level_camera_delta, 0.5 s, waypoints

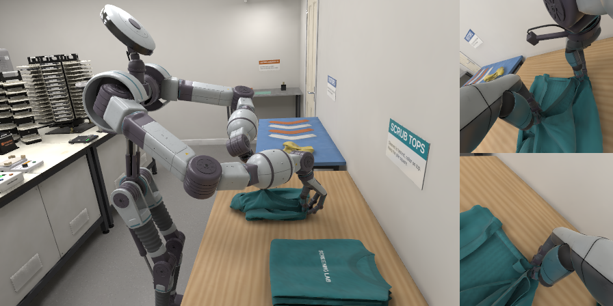R 298 723 1175, -30 95 -2, 95 30 9, 0, tips 22 45 153, 31 64 155, 6 61 153. L 112 640 1270, 0 100 -1, -80 -1 -60, 0, tips 20 -50 153, 30 -63 155, 7 -57 152. Base. Camera 763, -2 35 94, 100 7 0

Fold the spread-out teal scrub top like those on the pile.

R500500500500500500500t503536484i498473487m501492495 L539475527498524503501t506464483i498527487m500506497 B500500500
